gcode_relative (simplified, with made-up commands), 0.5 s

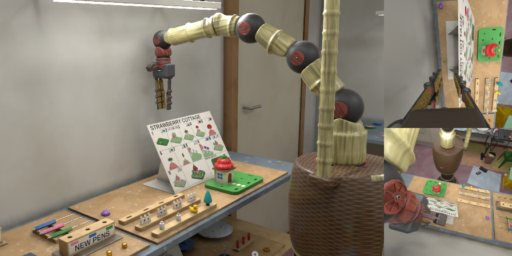R 770 227 337, -1 -1 -100, -98 -19 1, 31. Base. Camera -771 1320 645, 76 -61 -21, -63 -78 -1

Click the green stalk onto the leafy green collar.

G91 G1 X20.4 Y10.4 Z-108.6 A0.2 B0.0 C0.5 S31.2
